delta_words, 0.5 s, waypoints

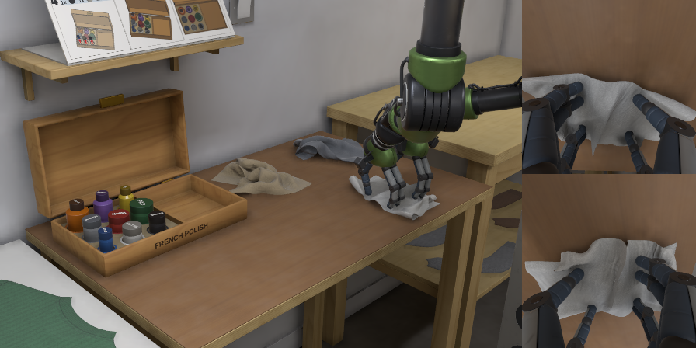R 374 689 1561, -7 99 -8, 58 -2 -81, 73, tips 0 -45 145, 12 45 147, -12 44 146. L 303 690 1508, 10 99 4, -58 2 81, 70, tips 0 43 145, 12 -44 146, -12 -44 147. Base. Camera 1527, 0 39 92, 100 -1 0

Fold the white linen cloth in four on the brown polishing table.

R right 1 down 2 tipaway 0 close 24t500511500i500489500m500490500 L right 0 tipaway 0 close 22t500490500i500510500m500510500 B500500500
